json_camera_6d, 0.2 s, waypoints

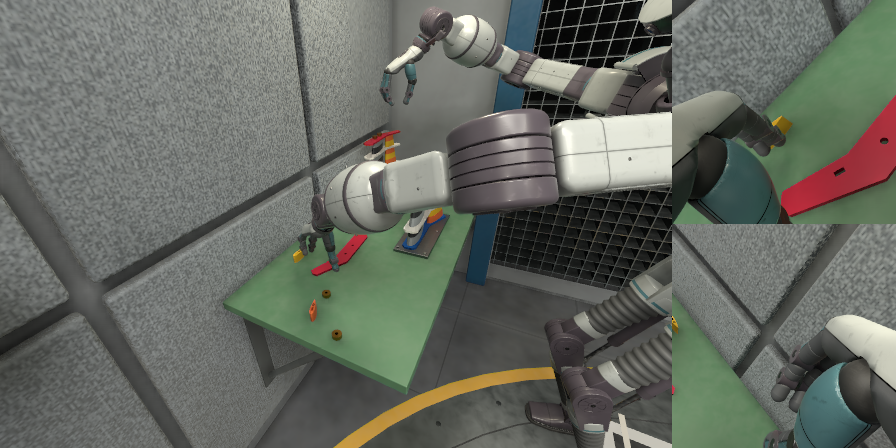R 227 -450 1084, 8 87 49, -99 1 14, 30, tips 21 33 153, 33 83 155, 9 83 154. L -50 108 962, 9 87 48, 63 33 -71, 119, tips 27 11 153, 34 -130 154, 9 -131 155. Base. Camera 1422, -8 -87 -49
{"right": {"position": [0.227, -0.450, 1.084], "rotation": [-0.115, 0.496, -0.861, -0.990, 0.014, 0.141], "gripper": 0.030, "thumb": [0.021, 0.033, 0.153], "index": [0.033, 0.083, 0.155], "middle": [0.009, 0.083, 0.154]}, "left": {"position": [-0.050, 0.108, 0.962], "rotation": [0.774, -0.365, 0.518, 0.627, 0.329, -0.706], "gripper": 0.119, "thumb": [0.027, 0.011, 0.153], "index": [0.034, -0.130, 0.154], "middle": [0.009, -0.131, 0.155]}, "base": [0.000, 0.000, 0.000]}

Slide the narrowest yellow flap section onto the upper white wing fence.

{"right": {"position": [0.226, -0.449, 1.085], "rotation": [-0.115, 0.494, -0.862, -0.990, 0.014, 0.140], "gripper": 0.030, "thumb": [0.021, 0.033, 0.153], "index": [0.033, 0.083, 0.155], "middle": [0.009, 0.083, 0.154]}, "left": {"position": [-0.050, 0.109, 0.962], "rotation": [0.773, -0.365, 0.518, 0.628, 0.328, -0.706], "gripper": 0.119, "thumb": [0.022, 0.014, 0.152], "index": [0.034, -0.130, 0.154], "middle": [0.009, -0.131, 0.155]}, "base": [0.000, 0.000, 0.001]}
